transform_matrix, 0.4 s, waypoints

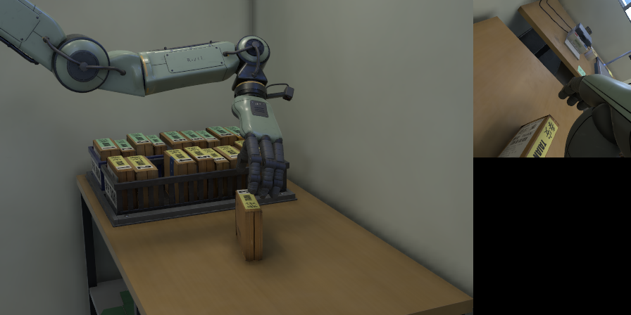R 663 -202 134, -23 4 -97, -21 -98 1, 115, tips 19 -33 136, 28 144 136, 5 145 137, -16 146 132. Base. Camera 68 -1221 521, 46 84 -27, 88 -48 -1
matrix: 0.951 -0.205 -0.231 0.663 -0.202 -0.979 0.037 -0.202 -0.233 0.012 -0.972 0.134; gripper: 0.115; thumb: 0.019 -0.033 0.136; index: 0.028 0.144 0.136; middle: 0.005 0.145 0.137; ring: -0.016 0.146 0.132
base: 0.000 0.000 0.000

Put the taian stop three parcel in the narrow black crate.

matrix: 0.910 -0.381 -0.166 0.663 -0.377 -0.925 0.055 -0.202 -0.174 0.012 -0.985 0.119; middle: 0.005 0.144 0.137; ring: -0.016 0.146 0.133
